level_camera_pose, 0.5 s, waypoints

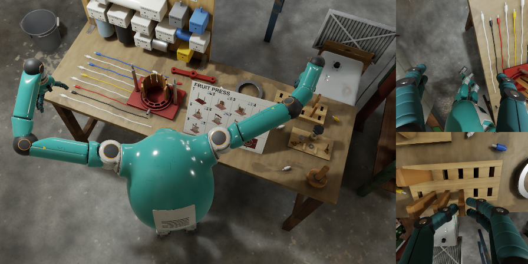R 579 1634 1041, -1 100 0, -93 0 36, 14, tips 0 -16 146, 12 15 147, -12 16 147. L -609 1456 872, 0 100 1, 66 -1 75, 126, tips 0 75 145, 12 -74 147, -12 -74 147. Base. Camera 1771, 2 90 44, 100 -3 0
R645908510499600500407500536014t500500500i500500500m500500500 L348864468500600501566499575126t500500500i500500500m500500500 B500500500

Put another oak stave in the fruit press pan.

R645908510499600500407500536000t500514495i500488496m500489497
